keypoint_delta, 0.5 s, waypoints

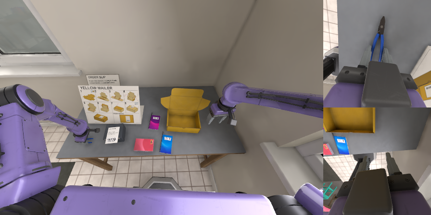R 282 501 306, -1 100 0, 99 1 13, 50. L -527 739 290, -26 97 -2, -7 0 100, 34. Base. Camera 755, 0 78 62, 100 0 0

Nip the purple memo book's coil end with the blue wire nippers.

R499500500 L515386512542509491556509512 B500500500
